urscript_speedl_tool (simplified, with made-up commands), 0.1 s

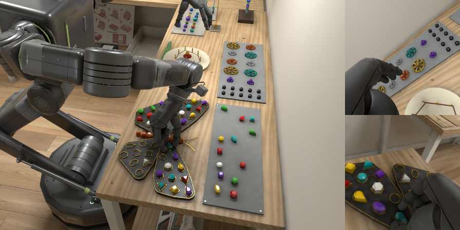R -8 660 556, 18 93 -33, -88 0 -48, 10, tips 15 29 124, 15 65 125, 7 43 74, -10 41 65, -21 39 60. L 75 506 1014, 0 100 0, -98 0 20, 96, tips 15 12 123, 21 -106 124, 4 -106 125, -13 -107 122, -28 -104 102. Base. Camera 1467, 0 69 72, 100 0 0

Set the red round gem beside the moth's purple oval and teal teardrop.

right: speedl(in_tool([0.038, 0.004, -0.071, 0.05, 0.00, -0.17]), a=5)
right: rq_move(227)
right: set_thumb([0.000, 0.000, 0.000])
right: set_index([0.000, 0.000, 0.000])
right: set_middle([0.000, 0.000, 0.000])
right: set_ring([0.000, 0.000, 0.000])
right: set_little([0.000, 0.000, 0.000])
left: speedl(in_tool([0.000, 0.000, 0.000, 0.00, 0.00, 0.00]), a=5)
left: rq_move(0)
left: set_thumb([0.000, 0.000, 0.000])
left: set_index([0.000, 0.000, 0.000])
left: set_middle([0.000, 0.000, 0.000])
left: set_ring([0.000, 0.000, 0.000])
left: set_little([0.000, 0.000, 0.000])
set_base([0.000, 0.000, 0.00])
